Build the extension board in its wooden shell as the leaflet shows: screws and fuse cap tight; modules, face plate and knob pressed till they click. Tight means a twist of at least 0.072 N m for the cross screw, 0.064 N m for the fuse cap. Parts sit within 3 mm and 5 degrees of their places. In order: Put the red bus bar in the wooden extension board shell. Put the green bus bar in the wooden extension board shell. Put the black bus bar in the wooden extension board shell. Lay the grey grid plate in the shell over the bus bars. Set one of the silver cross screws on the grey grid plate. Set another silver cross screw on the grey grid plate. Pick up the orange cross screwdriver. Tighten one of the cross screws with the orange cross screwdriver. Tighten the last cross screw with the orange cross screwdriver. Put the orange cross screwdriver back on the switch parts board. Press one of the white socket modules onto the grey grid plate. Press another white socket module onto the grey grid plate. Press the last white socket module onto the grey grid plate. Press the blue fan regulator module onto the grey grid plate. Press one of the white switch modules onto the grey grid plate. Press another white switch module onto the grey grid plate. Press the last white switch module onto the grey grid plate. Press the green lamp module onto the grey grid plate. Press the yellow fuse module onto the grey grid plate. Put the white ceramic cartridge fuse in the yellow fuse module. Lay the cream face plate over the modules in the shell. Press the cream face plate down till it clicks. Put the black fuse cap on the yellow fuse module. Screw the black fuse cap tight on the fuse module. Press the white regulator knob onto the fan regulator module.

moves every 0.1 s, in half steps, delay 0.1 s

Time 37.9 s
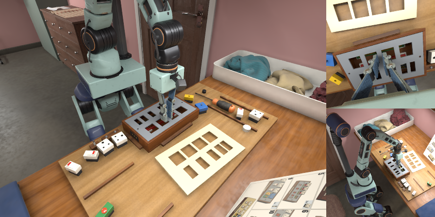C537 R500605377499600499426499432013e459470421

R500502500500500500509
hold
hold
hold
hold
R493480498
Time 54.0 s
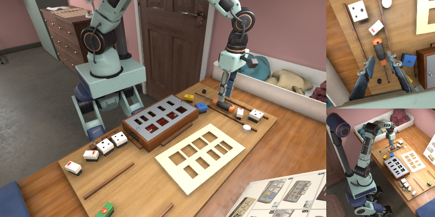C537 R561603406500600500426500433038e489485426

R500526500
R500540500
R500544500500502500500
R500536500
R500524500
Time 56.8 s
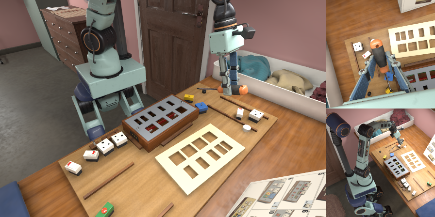C537 R554579378523594475426500433032e467471430

R475522414482498484500
R484538440487500487500
R492542468
R498534491497500500500
R494514508500500503500
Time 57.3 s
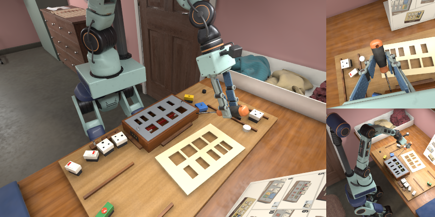C537 R549588361533587463426500433032e468472426

R487492516504500505500
R483474520510500509500
R479468522514500514500
R478466526517500514500
R476468528517500514500
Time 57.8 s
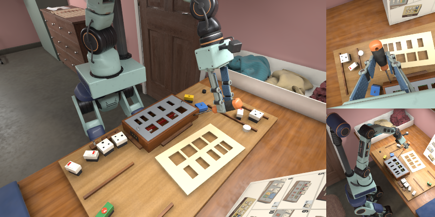C537 R544582366526592471426500433033e462470426

R475470526514500514500
R476472528514500514500
R473476530516500513500
R472478531517500514500
R472482531517500514500
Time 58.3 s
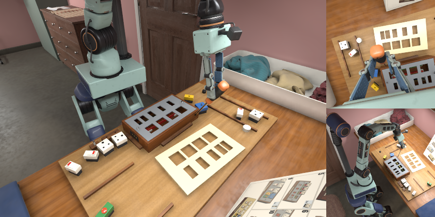C537 R537574374514598485426500433032e459469427

R472486531514500514500
R470490533514500514500
R470492533514500514500
R473496527513500513500
R479498522512500511500
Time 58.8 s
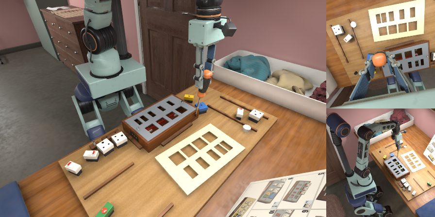C537 R529572382502600497426500433032e457468427

R489500512
hold
R498500501
hold
R500496500501500502490
R500474500
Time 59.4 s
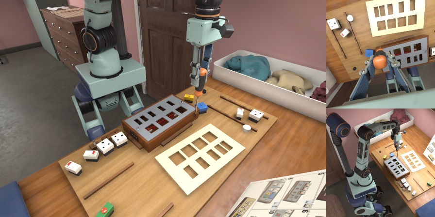C537 R528571384500600500426500433031e458468427

R497452500501496502500
R479448494500476500500
R460456486500454500500
R444472476500436500500
R435488471500424500500
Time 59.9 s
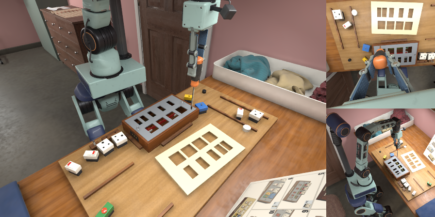C537 R520560381500600500451500413031e450466430

R429498471500418500500
R429500471500418500500
R430500469501418502500
R429500471500418503500
R429500471498418501500
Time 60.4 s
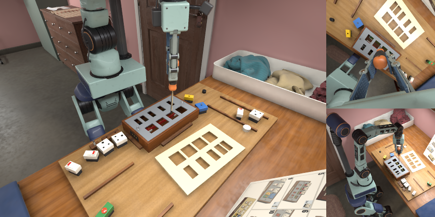C537 R500560373500600501526501404031e441465433

R429498471500418500500
R429500471500416500500
R430502472500418500500
R436502476498426501500
R445504478500436503500
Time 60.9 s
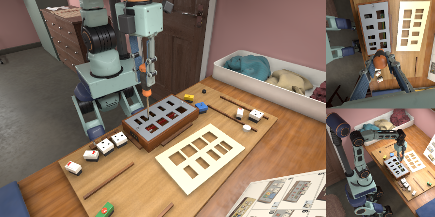C537 R481560365500600501586500449031e436464436

R463506484500456503500
R478508489500472500500
R491506495500486500500
hold
hold
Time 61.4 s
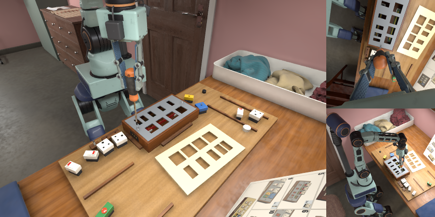C537 R475562362499600501596501471031e436464436

hold
R500506500499500498500
R500514497
R500514497
R502512499
